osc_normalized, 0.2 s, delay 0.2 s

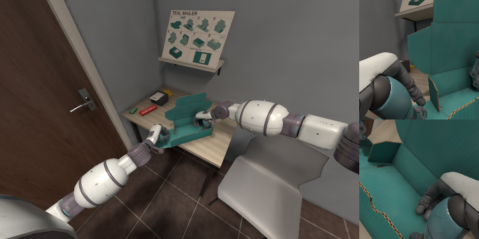R 789 58 802, 0 1 -100, 50 87 1, 37, tips 21 33 151, 29 92 154, 6 89 154. L 646 249 828, 60 -30 -74, -78 -41 -47, 0, tips 20 -45 152, 26 -67 156, 9 -55 93. Base. Head 18 44. Camera 198 24 1426, 69 22 -69, 30 -95 0

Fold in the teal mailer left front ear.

[0.000, 0.000, 0.000, 0.000, 0.000, 0.000, 0.23, 0.000, 0.000, 0.000, 0.000, 0.000, 0.000, 0.000, 0.000, 0.000, -0.096, 0.007, 0.018, -0.021, 0.206, -0.102, 1.00, 0.000, 0.000, 0.000, 0.001, 0.006, 0.003, 0.000, 0.000, 0.000, 0.000, 0.000, 0.000, 0.000, 0.000]
